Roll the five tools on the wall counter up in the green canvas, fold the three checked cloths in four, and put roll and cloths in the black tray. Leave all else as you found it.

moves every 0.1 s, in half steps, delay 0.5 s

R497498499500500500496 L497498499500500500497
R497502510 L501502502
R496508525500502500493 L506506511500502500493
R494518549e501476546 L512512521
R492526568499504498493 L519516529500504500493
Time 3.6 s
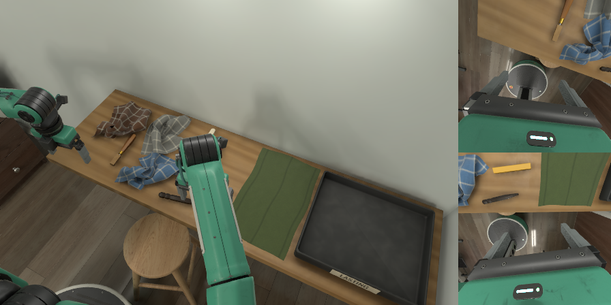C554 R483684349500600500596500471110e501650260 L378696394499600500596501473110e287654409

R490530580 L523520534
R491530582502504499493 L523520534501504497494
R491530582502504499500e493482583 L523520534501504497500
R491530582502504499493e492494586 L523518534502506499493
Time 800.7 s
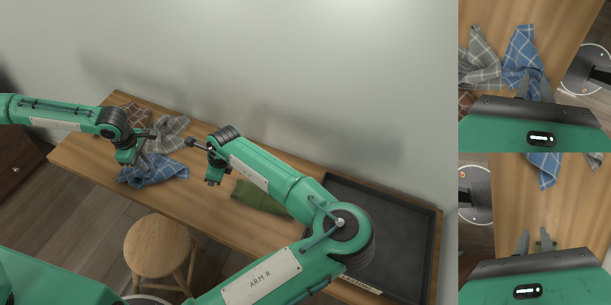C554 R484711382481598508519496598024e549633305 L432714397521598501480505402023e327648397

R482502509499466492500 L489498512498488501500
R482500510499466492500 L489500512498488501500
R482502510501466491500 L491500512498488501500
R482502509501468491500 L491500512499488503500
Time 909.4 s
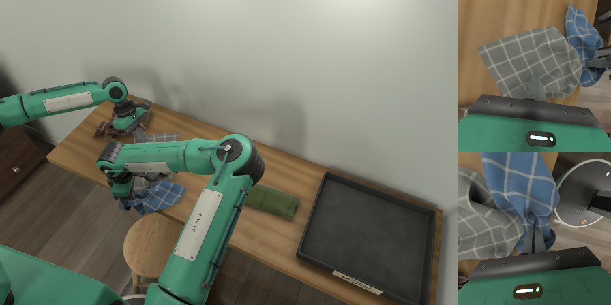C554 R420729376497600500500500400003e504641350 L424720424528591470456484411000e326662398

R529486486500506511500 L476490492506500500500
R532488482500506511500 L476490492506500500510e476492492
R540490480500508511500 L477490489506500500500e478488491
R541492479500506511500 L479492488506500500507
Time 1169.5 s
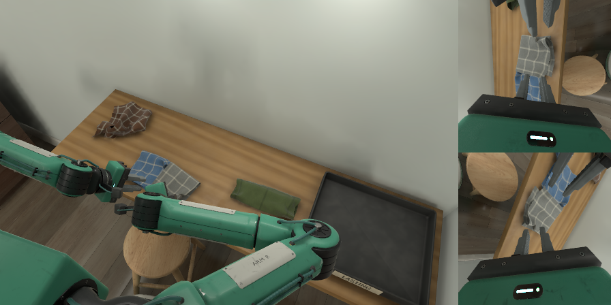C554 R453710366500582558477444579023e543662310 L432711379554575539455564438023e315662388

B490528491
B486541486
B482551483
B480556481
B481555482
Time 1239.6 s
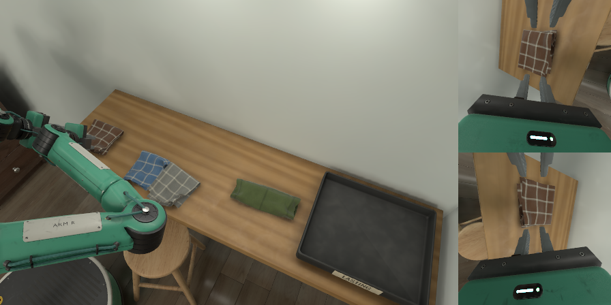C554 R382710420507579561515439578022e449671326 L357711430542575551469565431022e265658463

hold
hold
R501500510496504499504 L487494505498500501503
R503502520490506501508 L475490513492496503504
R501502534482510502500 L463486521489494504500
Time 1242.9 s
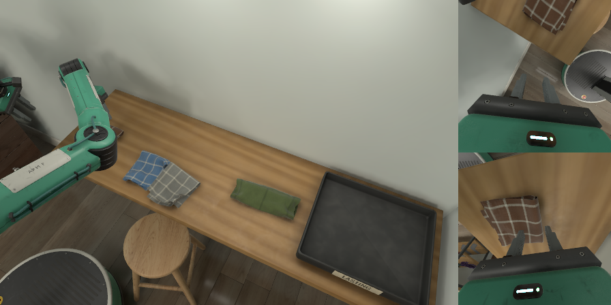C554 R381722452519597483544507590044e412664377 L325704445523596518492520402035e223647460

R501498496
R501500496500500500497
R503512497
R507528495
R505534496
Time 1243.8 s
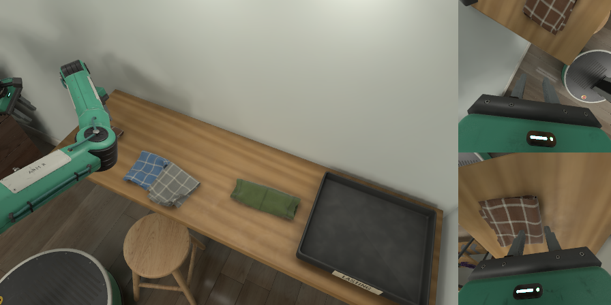C554 R381724452519597483544507590041e412664377 L325704445523596518492520402035e223647460

R499502496
hold
hold
hold
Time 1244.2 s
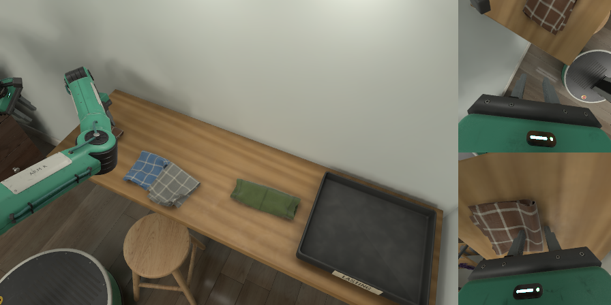C554 R382730452519597483544507590041e412667377 L325704445523596518492520402035e223647460

R500502494500500500492
R497502492500500500483
R497502491
R499504492500500500490
R499504492500500500490
R499506490500500500492
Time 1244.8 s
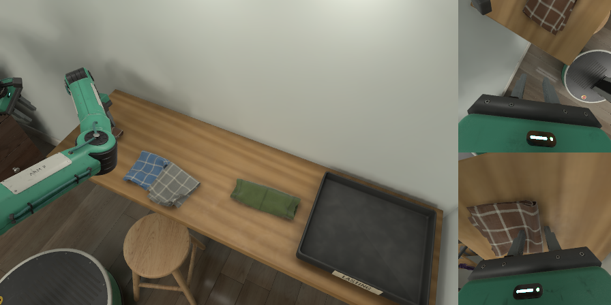C554 R382730452519597483544507590041e411668377 L325704445523596518492520402035e223647460

R499506490500500500492
R499508490500500500495
hold
hold
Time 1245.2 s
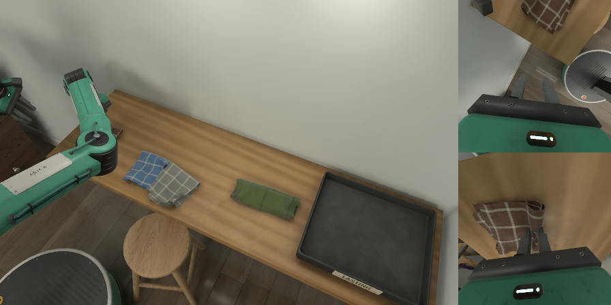C554 R382730451519597483544507590016e412668376 L325704445523596518492520402035e223647460

R502510495
hold
hold
R501492491502500499500
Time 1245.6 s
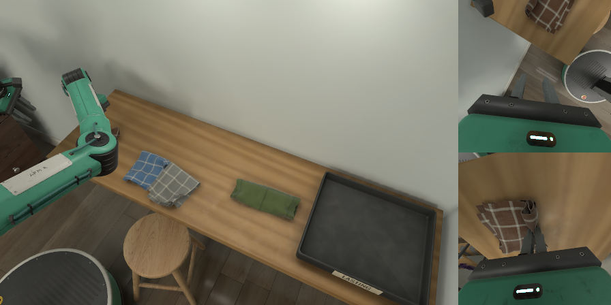C554 R381729450520597483544507590005e412668376 L325704445523596518492520402035e223647460

R497468486504500499500
R493438481508500497500
R488414477509500497500
R486404471511500496500
R486404473511500494500e528442495
R495404485511498494500e523426500
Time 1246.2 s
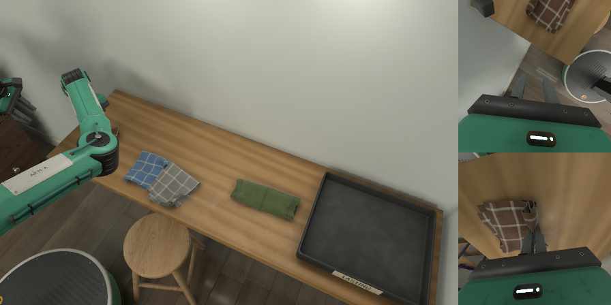C554 R381728449520597484544506590005e413668376 L325704445523596518492520402035e223647460

R502406499511498494500e517414505
R510416509509498495500e510418505
R512424517507496495500e505434502
R512442517506496498500e501460502
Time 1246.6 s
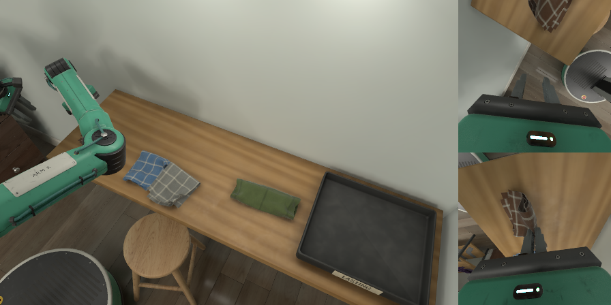C554 R378711444523597491543498590005e419662373 L325704445523596518492520402035e223647460

R509460514
R506480506502500499500
R502492499502500499500
hold
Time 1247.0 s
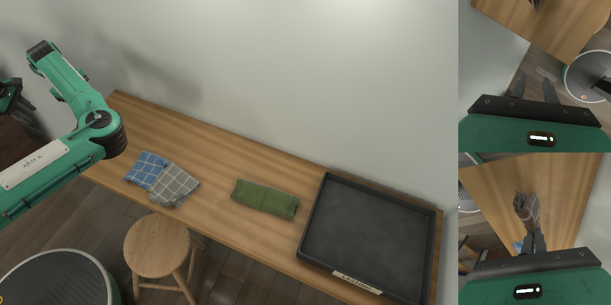C554 R379691446527596499541489591005e424642373 L325704445523596518492520402035e223647460

hold
R501498497
hold
hold
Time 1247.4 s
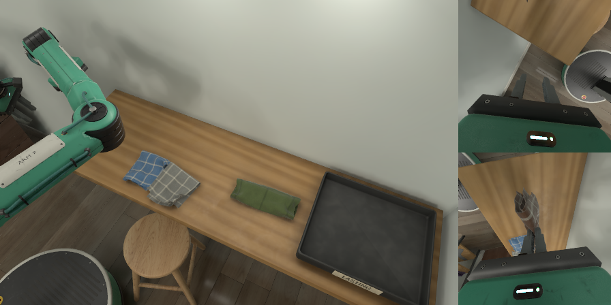C554 R380686448528596501540487591005e423639374 L325704445523596518492520402035e223647460

hold
hold
hold
hold
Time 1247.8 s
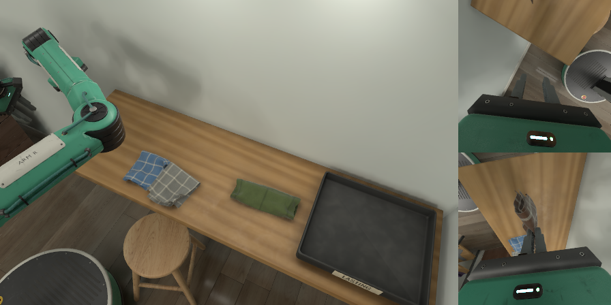C554 R381686448528596501540487591005e424638374 L325704445523596518492520402035e223647460

hold
hold
hold
hold
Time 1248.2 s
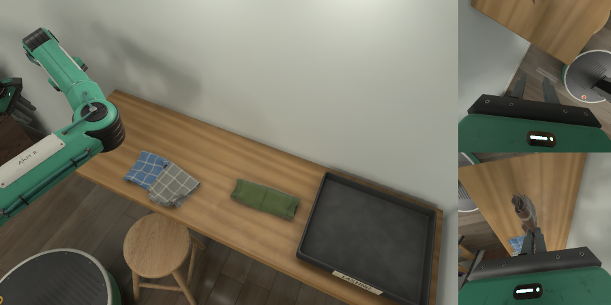C554 R381686448528596501540487591005e424638374 L325704445523596518492520402035e223647460

hold
hold
hold
hold
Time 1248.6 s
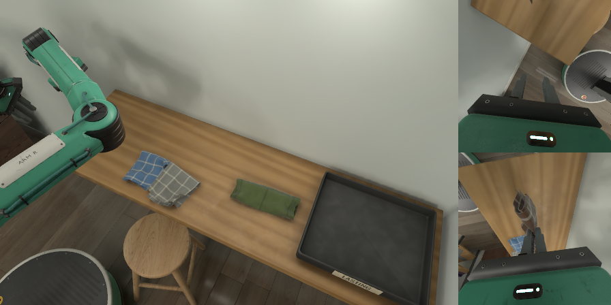C554 R381686448528596501540487591005e424638374 L325704445523596518492520402035e223647460

hold
hold
hold
hold
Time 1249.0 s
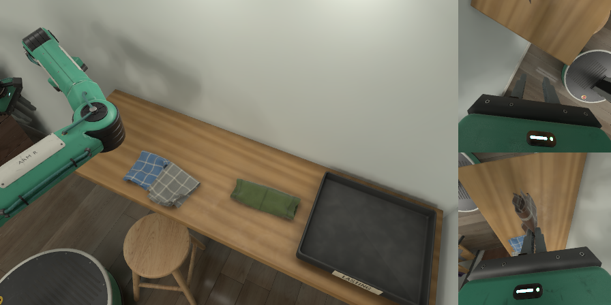C554 R381686448528596501540487591005e424638374 L325704445523596518492520402035e223647460

hold
hold
hold
hold
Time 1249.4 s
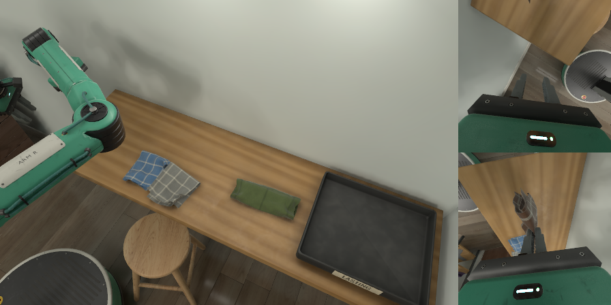C554 R381686448528596501540487591005e424638374 L325704445523596518492520402035e223647460

hold
hold
hold
hold
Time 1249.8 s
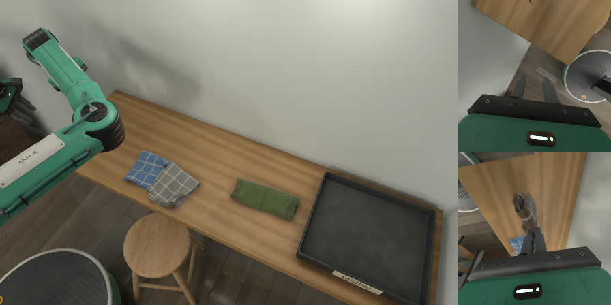C554 R381686448528596501540487591005e424638374 L325704445523596518492520402035e223647460

B499497500
B496489502
B491475504
B485461507
B481451508
B479445509
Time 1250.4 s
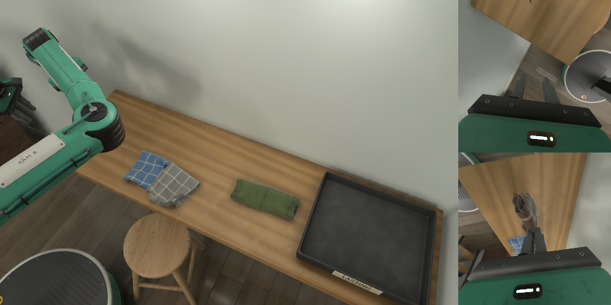C554 R381686448528596501540487591005e424638374 L325704445523596518492520402035e223647460

B479442509
B479445509
B482452508
B485461506
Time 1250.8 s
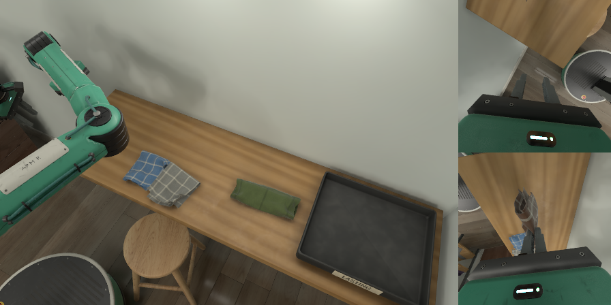C554 R384686442528596501539487591005e429638367 L329705438523596518493520402035e228647451

B490472505
B495487502
B500491500
B502481498
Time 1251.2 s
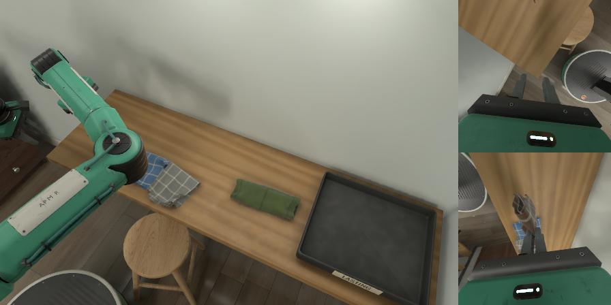C554 R397686422528596503537487592005e442638350 L342704418522596519495520402035e239647429

L499498498 B504464497
B505452496
B506446495
B506447496
